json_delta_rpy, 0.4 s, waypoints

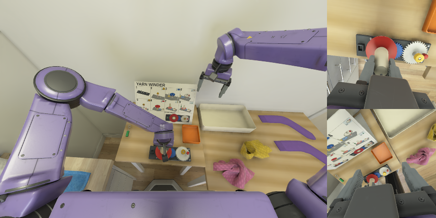R 520 -225 363, 0 0 -100, -42 -91 0, 94. L 333 -1 117, 2 0 -100, -12 -99 -1, 33. Base. Head 0 52. Camera 125 0 727, 62 0 -79, 0 -100 0

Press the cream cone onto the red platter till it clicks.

{"right": {"position": {"x": 0.4, "y": 0.5, "z": 0.2}, "rotation": {"roll": 0.1, "pitch": 0.0, "yaw": 0.4}}, "left": {"position": {"x": 0.0, "y": 0.0, "z": -12.0}, "grip": 0.00}, "base": {"forward": 0.2, "left": 0.0, "turn_left": 0.0}}
